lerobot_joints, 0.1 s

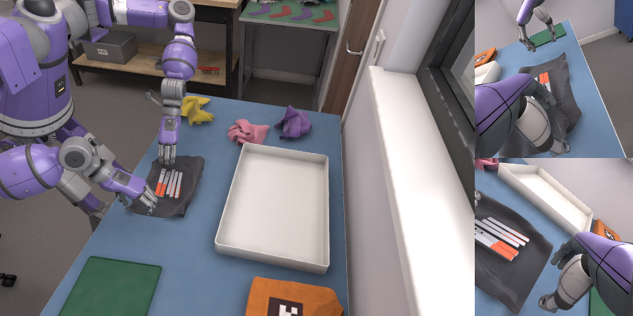R joints 19 58 -10 130 36 -66 33, 413 -262 70, -1 0 -100, 99 15 -1, 57, tips 15 11 124, 21 83 126, 4 83 125, -12 83 122. L joints 111 31 -118 109 76 -28 14, 385 -20 40, -17 0 -99, -31 95 5, 64, tips 15 -7 125, 21 -86 125, 4 -86 125, -12 -87 122. Torso joints 431. Base. Camera 790 -712 762, -15 71 -69, 97 24 3
{"right_j1.pos": 19.5, "right_j2.pos": 57.9, "right_j3.pos": -10.4, "right_j4.pos": 129.9, "right_j5.pos": 35.9, "right_j6.pos": -66.2, "right_j7.pos": 32.7, "right_grip.pos": 59, "right_thumb_x.pos": 14.8, "right_thumb_y.pos": 11.1, "right_thumb_z.pos": 124.4, "right_index_x.pos": 20.7, "right_index_y.pos": 82.7, "right_index_z.pos": 125.7, "right_middle_x.pos": 4.1, "right_middle_y.pos": 82.8, "right_middle_z.pos": 125.5, "right_ring_x.pos": -12.5, "right_ring_y.pos": 82.9, "right_ring_z.pos": 121.8, "left_j1.pos": 110.5, "left_j2.pos": 31.0, "left_j3.pos": -118.4, "left_j4.pos": 109.2, "left_j5.pos": 75.8, "left_j6.pos": -27.5, "left_j7.pos": 13.6, "left_grip.pos": 67, "left_thumb_x.pos": 15.0, "left_thumb_y.pos": -7.4, "left_thumb_z.pos": 124.6, "left_index_x.pos": 21.2, "left_index_y.pos": -86.4, "left_index_z.pos": 125.2, "left_middle_x.pos": 4.1, "left_middle_y.pos": -86.4, "left_middle_z.pos": 125.0, "left_ring_x.pos": -12.5, "left_ring_y.pos": -86.6, "left_ring_z.pos": 121.9, "t1.pos": 431.2, "forward.pos": 0.0, "left.pos": 0.0, "turn_left.pos": 0.0}

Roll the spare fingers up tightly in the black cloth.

{"right_j1.pos": 19.6, "right_j2.pos": 57.9, "right_j3.pos": -10.5, "right_j4.pos": 129.7, "right_j5.pos": 36.0, "right_j6.pos": -66.2, "right_j7.pos": 32.6, "right_grip.pos": 59, "right_thumb_x.pos": 14.7, "right_thumb_y.pos": 11.5, "right_thumb_z.pos": 124.4, "right_index_x.pos": 20.8, "right_index_y.pos": 82.8, "right_index_z.pos": 125.7, "right_middle_x.pos": 4.1, "right_middle_y.pos": 82.6, "right_middle_z.pos": 125.4, "right_ring_x.pos": -12.6, "right_ring_y.pos": 83.5, "right_ring_z.pos": 121.8, "left_j1.pos": 102.8, "left_j2.pos": 33.7, "left_j3.pos": -108.8, "left_j4.pos": 108.8, "left_j5.pos": 74.9, "left_j6.pos": -34.6, "left_j7.pos": 8.7, "left_grip.pos": 66, "left_thumb_x.pos": 15.1, "left_thumb_y.pos": -7.4, "left_thumb_z.pos": 124.5, "left_index_x.pos": 21.3, "left_index_y.pos": -86.2, "left_index_z.pos": 125.2, "left_middle_x.pos": 4.1, "left_middle_y.pos": -85.8, "left_middle_z.pos": 125.2, "left_ring_x.pos": -12.5, "left_ring_y.pos": -86.8, "left_ring_z.pos": 121.9, "t1.pos": 431.7, "forward.pos": 0.0, "left.pos": 0.1, "turn_left.pos": 0.0}
